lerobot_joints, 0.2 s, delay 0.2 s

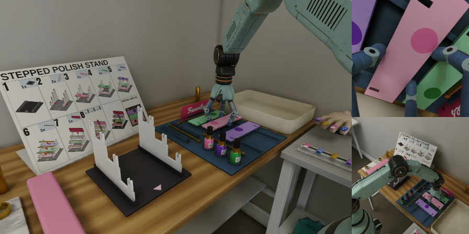R joints 20 45 78 5 48 -31, 532 -208 32, -1 0 -100, 99 14 -1, 67, tips 0 -45 146, 33 21 146, -34 21 146. Torso joints 222. Base. Camera -47 385 393, 77 -50 -40, -54 -84 1
{"j1.pos": 20.2, "j2.pos": 45.3, "j3.pos": 78.1, "j4.pos": 4.5, "j5.pos": 47.8, "j6.pos": -30.9, "grip.pos": 47, "thumb_x.pos": 0.0, "thumb_y.pos": -45.3, "thumb_z.pos": 146.5, "index_x.pos": 33.0, "index_y.pos": 21.5, "index_z.pos": 146.3, "middle_x.pos": -33.7, "middle_y.pos": 21.3, "middle_z.pos": 146.4, "t1.pos": 221.9, "forward.pos": 0.0, "left.pos": 0.0, "turn_left.pos": 0.0}

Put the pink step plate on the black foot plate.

{"j1.pos": 17.3, "j2.pos": 36.7, "j3.pos": 86.2, "j4.pos": 3.9, "j5.pos": 48.1, "j6.pos": -28.1, "grip.pos": 37, "thumb_x.pos": 0.0, "thumb_y.pos": -39.1, "thumb_z.pos": 145.8, "index_x.pos": 28.8, "index_y.pos": 17.2, "index_z.pos": 145.3, "middle_x.pos": -29.6, "middle_y.pos": 17.2, "middle_z.pos": 145.5, "t1.pos": 221.9, "forward.pos": 0.0, "left.pos": 0.0, "turn_left.pos": 0.0}
